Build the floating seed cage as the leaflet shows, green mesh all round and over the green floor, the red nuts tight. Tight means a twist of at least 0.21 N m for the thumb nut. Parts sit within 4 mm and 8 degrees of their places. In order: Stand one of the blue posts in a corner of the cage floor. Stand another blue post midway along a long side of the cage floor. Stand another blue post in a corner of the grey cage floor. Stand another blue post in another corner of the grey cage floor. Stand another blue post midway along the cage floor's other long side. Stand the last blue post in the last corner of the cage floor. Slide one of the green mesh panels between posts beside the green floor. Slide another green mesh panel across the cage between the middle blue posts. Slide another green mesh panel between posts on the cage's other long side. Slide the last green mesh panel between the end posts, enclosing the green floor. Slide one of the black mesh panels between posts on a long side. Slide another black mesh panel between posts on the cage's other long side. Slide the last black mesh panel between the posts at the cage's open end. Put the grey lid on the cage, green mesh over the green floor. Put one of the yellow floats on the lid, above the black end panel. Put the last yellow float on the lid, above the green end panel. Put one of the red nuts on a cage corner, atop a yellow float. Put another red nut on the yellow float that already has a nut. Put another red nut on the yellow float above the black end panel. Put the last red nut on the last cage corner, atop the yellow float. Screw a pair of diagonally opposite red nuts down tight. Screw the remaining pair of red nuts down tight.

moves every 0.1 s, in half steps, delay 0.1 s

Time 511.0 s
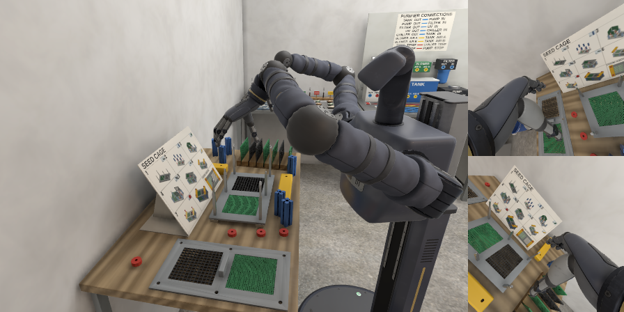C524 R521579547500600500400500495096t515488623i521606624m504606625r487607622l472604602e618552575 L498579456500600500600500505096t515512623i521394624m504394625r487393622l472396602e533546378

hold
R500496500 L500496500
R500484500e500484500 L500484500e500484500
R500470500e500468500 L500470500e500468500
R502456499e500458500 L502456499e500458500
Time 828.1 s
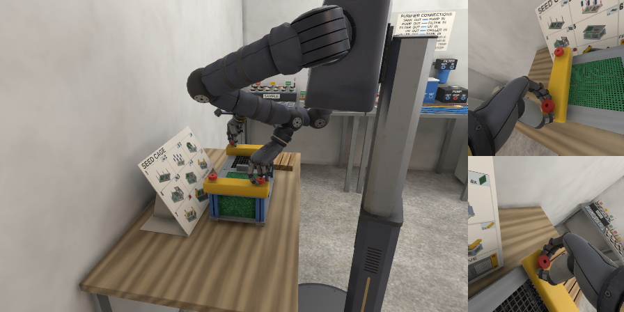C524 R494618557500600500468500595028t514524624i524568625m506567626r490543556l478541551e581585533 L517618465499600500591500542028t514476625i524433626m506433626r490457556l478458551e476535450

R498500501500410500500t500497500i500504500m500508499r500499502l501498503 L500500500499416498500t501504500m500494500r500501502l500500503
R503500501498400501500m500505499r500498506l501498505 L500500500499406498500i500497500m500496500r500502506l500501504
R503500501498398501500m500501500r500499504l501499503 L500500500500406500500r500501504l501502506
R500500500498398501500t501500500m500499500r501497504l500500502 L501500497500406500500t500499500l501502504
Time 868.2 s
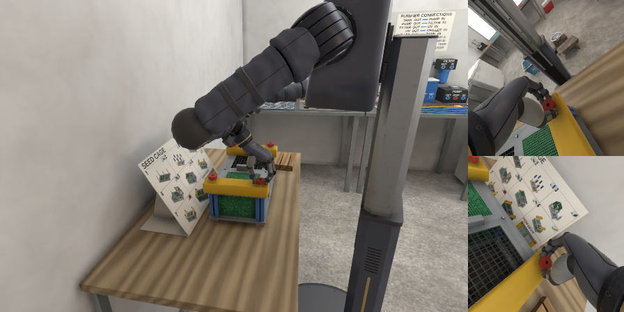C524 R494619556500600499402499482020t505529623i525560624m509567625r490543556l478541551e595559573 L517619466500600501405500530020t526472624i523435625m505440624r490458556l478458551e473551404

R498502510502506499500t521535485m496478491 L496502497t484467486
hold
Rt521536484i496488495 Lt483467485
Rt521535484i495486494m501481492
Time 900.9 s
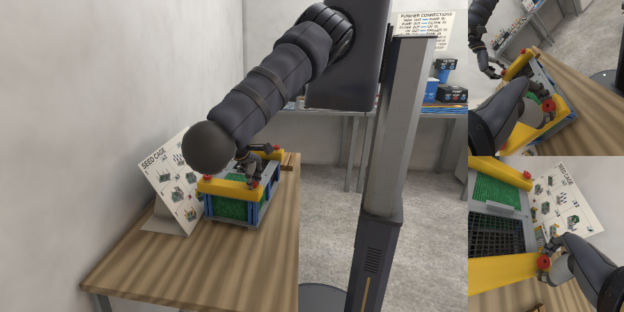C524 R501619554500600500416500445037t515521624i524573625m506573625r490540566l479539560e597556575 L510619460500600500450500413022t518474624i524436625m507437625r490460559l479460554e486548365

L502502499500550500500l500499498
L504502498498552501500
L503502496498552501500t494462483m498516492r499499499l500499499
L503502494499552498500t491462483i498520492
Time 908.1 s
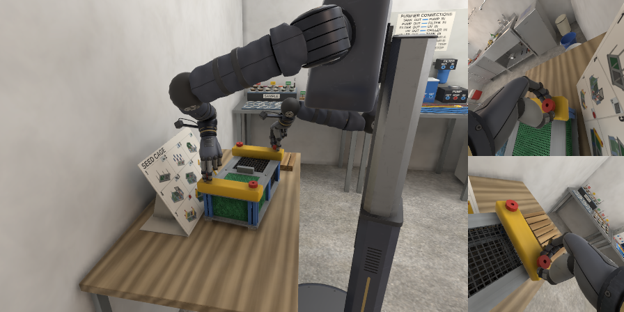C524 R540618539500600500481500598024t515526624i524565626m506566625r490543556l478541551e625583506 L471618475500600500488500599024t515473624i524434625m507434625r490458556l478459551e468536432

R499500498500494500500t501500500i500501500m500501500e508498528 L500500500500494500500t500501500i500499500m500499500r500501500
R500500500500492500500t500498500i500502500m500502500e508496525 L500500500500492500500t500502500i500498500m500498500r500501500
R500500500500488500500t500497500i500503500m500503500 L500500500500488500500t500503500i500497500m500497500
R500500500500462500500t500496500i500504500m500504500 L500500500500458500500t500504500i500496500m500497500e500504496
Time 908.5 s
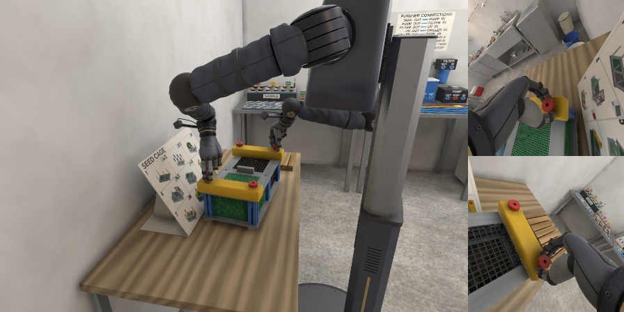C524 R540618539500600500476500597028t516524624i524567626m506568625r490543556l478541551e626582511 L471618475500600500483500599028t515475624i524432625m507432625r490458556l478459551e468536431

R500500500500426500500t500496500i500506500m500504500r500499502l500499502 L500500500500420500500t500504500i500496500m500495500r500500503l500501501
R501500502498406501500m500503500r500498506l501497503e568432636 L500500500502398499500r500501503l500502505
R501500502498400501500r500499504l501498505 L500500500502392499500r500501507l500501504
R500498500498400501500r500497504 L500500500500392500500
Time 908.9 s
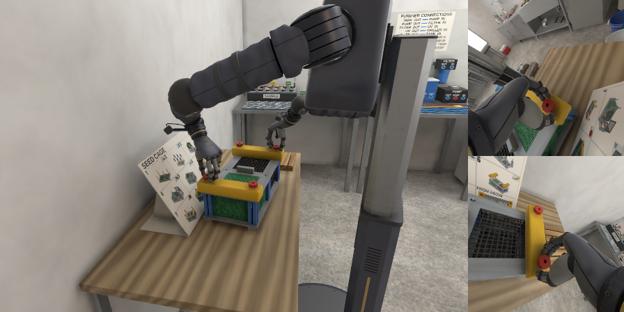C524 R541618539500600500428500570037t515521624i524573626m506572625r490541560l479539554e637574529 L471618475500600500429500571036t515479624i524428625m507427625r490459559l478460554e468539427

R498498496498400501500i499500500r500498504 L499500498500392500500r500500504l501501503e495512426
R498498496498398501500l500500502 L499500498500392500500r500500502
R499498498498400501500 L499500498502394499500r500500502l501501503
R501498502498412501500t499501500r500500502l500500502 L499500498503404501500r500500502e505504410
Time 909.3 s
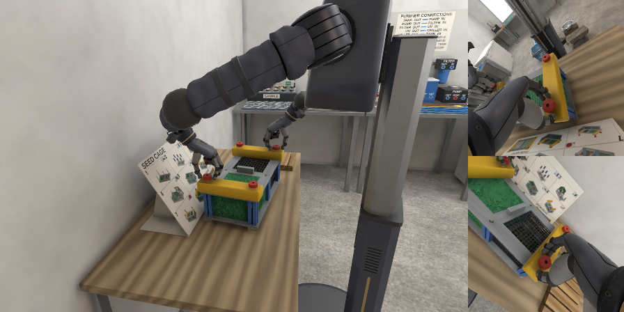C524 R540618539501600500400501501038t516520624i523573626m506573625r490539564l479539557e638551563 L471618475500600499400500497037t515479624i524428625m507427625r490460564l479461557e467542412

R500498504500426500500r500501501 L499500498503420501500
R500498504500434500500r500501501l500500502 L502500499502428499500l500500501
R500500504498436501500r500501501 L502500499500430500500
R499500503498436501500 L502498499500432500500
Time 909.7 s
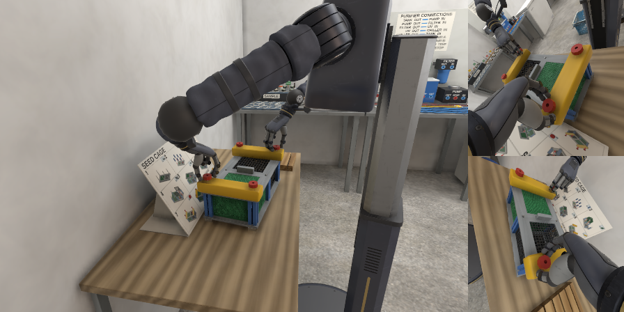C524 R541618539501600501415501448037t515521624i523573626m506573625r490540565l478539559e627535579 L470618475500600500421500439037t515479624i524428625m507427625r490460566l479461559e469543394

R500500500500436500500 L502500499503432501500e510488445
R499498498498434501500 L502502499501430502500
R499498498497432499500 L500500500500428500500
R499498498498430501500 L503498501502426499500e528518458
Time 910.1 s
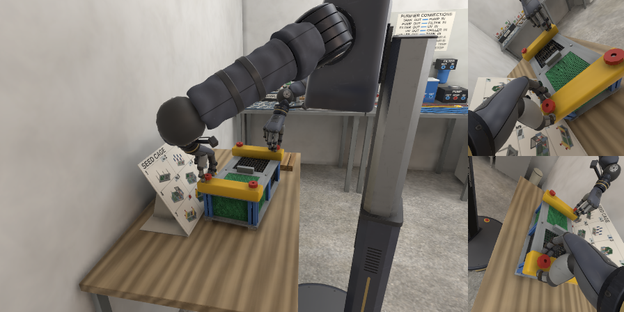C524 R541618539500600500449500414037t515521624i523573626m506573625r490540566l478539560e620536582 L471618475499600499462499408037t515479624i524427625m507427625r490460566l479461559e471541383

R499500498500430500500 L503500501502424499500e550552458
R500500500500428500500 L502500499500422500500e567578465
R500500500500426500500 L499500498500418500500e575586479
R500500500500418500500 L497502499500410500500
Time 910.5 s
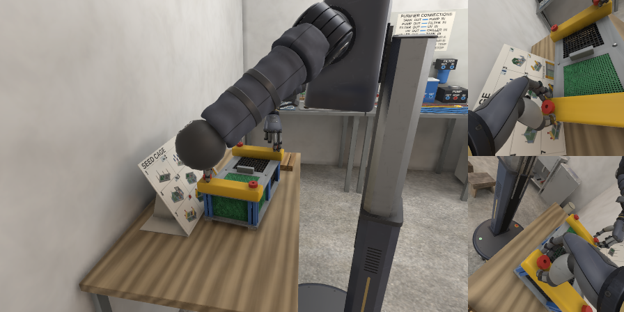C524 R541618539500600500501500400037t515521624i523573626m506573625r490540566l478539560e610543581 L471618475500600500518500402037t515479624i524427625m507427625r490460566l479461559e481550374

R500500500502410499500 L497502499498400501500
R500500500502406499500 L498502501498394501500
R500500500502402499500e421514491 L497500499500390500500
R500500500502400499500 L499500498498390501500
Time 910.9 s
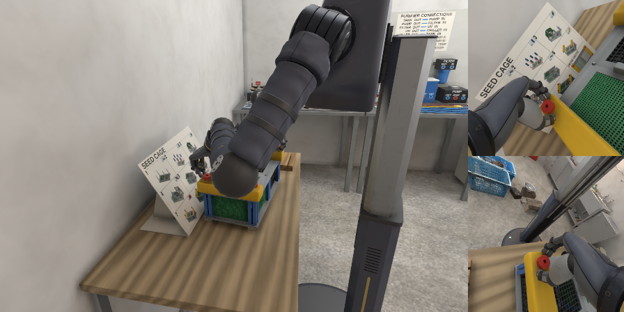C524 R541618539500600500564500423037t515521624i523573626m506573625r490540566l478539560e595550579 L471618475500600501580500440037t515479624i524427625m507427625r490460566l479461559e496568378

R500500500502400499500e430502491 L502502499498390501500
R500502500500402500500e424478501 L502504499497390499500
R498500501500404500500e418450511 L502502499497392499500
R499500503502436499500e439456509 L504502500497426499500
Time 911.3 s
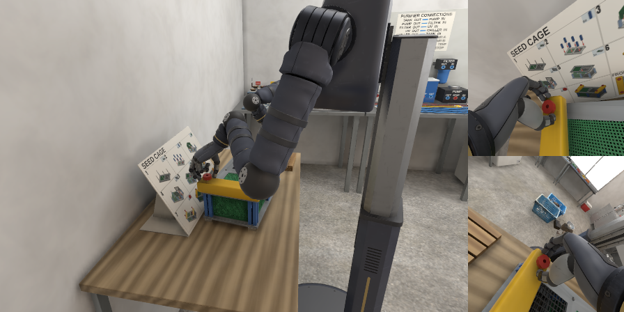C524 R540618539500600500599500488037t515521624i523573626m506573625r490540566l478539560e579548579 L470618475500600502598500519037t515479624i524427625m507427625r490460566l479461559e510582397

R500500500501476497500 L505502502
R503500496499496498500 L503502501497494499500
L502500499
hold
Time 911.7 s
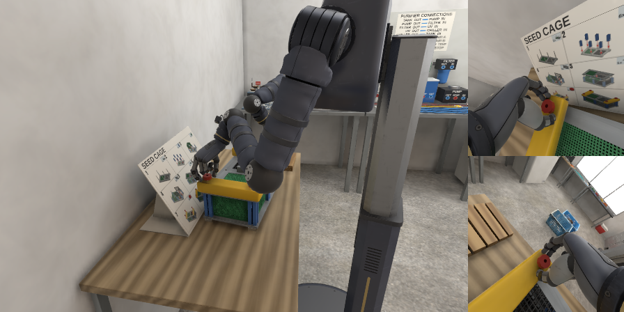C524 R540618539500600500600500509037t515521624i523573626m506573625r490540566l478539560e571543580 L470618475499600501591500541037t515479624i524427625m507427625r490460566l479461559e514584408

hold
Rt500502500i500497500m500497500 Lt500497500i500502500m500502500
Rt500505500i500494500m500495500 Lt500495500i500505500m500505500
Ri500494500m500495500 L502500499t500495500
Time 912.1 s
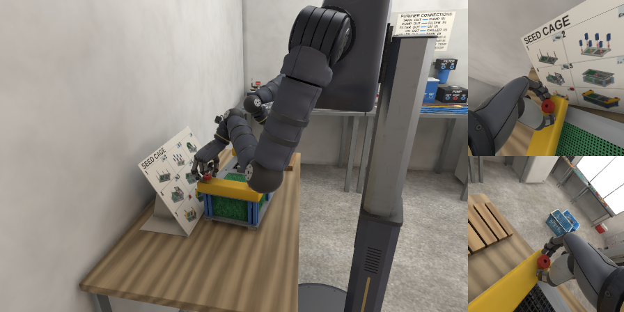C524 R540618539500600500600500508034t515522624i523572626m506571625r490540566l478539560e571543580 L471618475500600500591500541034t515478624i524429625m507428625r490460566l479461559e514584408

Rt500504500i500494500m500495500 Lt500496500i500505500m500505500
Rt500504500m500495500 Lt500501500i500505500m500505500
Rt500499500i500498500m500499500 Li500505500m500505500
Rt501504499i500497499m500498499r500500499l501500499 Lt500497499i499501499m500501499
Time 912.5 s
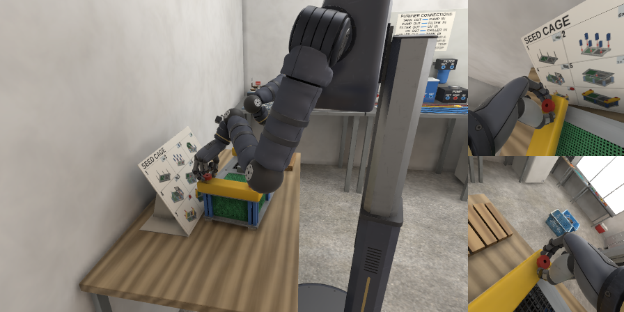C524 R541618539500600500600500508026t515526625i524567626m506566626r490540566l478539560e571543580 L471618475499600500591500541027t515476625i524434626m507433626r490460566l479461559e514584408

Rt501509498i499494498m500497498r500500497l501500497 Lt500492499i499502499m499502499r500500498l500499499
Rt501512497i499493498m500495498 Lt501487498i499504499m499504498r500500497l501500497
Rr500500497l501500497 Li499506499m500505498r500500497l501499497
Ri499493498m500494498r500500497l501500497 Li499507499m500507498r500500497
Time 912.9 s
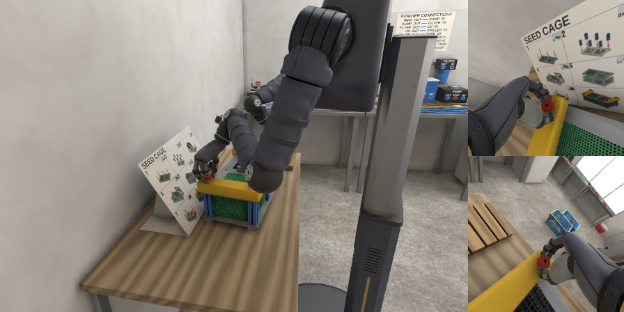C524 R541618539500600500600500508024t515527624i524566626m506566625r490540563l479539557e571543580 L471618475500600500591500541024t515473624i524434625m506434625r490460564l479461557e514584408

Rr500500497 Lt500489497i499507498r500500497l501500498
Ri499492498r500500497l500500498 Lr500500497l500500498
Rr500500497l500500498 Lr500500497l500500498
R500500500500502500500 L500500500500504500500
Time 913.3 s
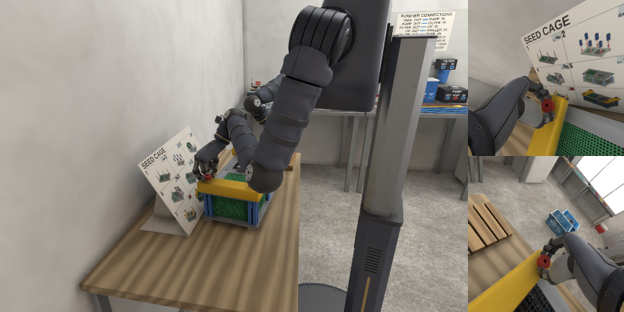C524 R541618539500600500600500508024t515527624i524566626m506566625r490540560l479539554e571543580 L471618475500600500591500541024t515473624i524435625m506434625r490460560l479461554e514584408

R500500500500534500500r500501498l500501498 L500500500500538500500r500499497l500499498
R500500500500576500500 L500500500500582500500e462478414
R500500500500598500500 L499500498500604500500
R500500500500604500500i499493498r499501499l500501499 L500500500500610500500r500499499l500499499e441446391
